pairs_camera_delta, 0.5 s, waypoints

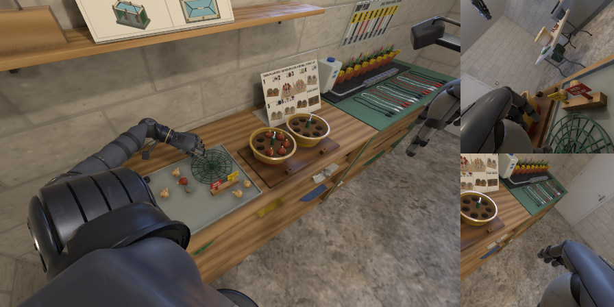R 363 -38 356, 0 68 73, 68 -54 50, 96, tips 15 -12 123, 21 106 124, 4 106 125, -13 107 122, -28 104 102. L -124 13 761, 46 48 75, -85 1 52, 23, tips 15 -20 124, 15 -74 125, 7 -43 74, -10 -40 66, -21 -40 59. Base. Head 43 47. Camera 698, 0 -68 -73

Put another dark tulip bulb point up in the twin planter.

R: position x=+0 y=+0 z=+0 rotation rx=+0.0 ry=+0.0 rz=+0.0 | L: position x=-86 y=+82 z=+15 rotation rx=+19.2 ry=+17.3 rz=+14.2 thumb thumb_x=+0 thumb_y=+0 thumb_z=+0 index index_x=+0 index_y=+0 index_z=+0 middle middle_x=+0 middle_y=+0 middle_z=+0 ring ring_x=+0 ring_y=+0 ring_z=+0 little little_x=+0 little_y=+0 little_z=+0 | base forward=+0 left=+0 turn_left=+0.0
